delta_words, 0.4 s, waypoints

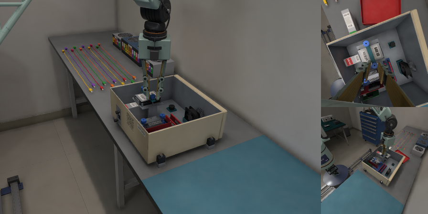R -6 546 1008, 0 100 0, 100 0 1, 28. Base. Camera 1512, 2 52 85, 100 -5 0

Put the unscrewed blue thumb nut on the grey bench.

R right 1 tipaway 0 close 11 B500500500
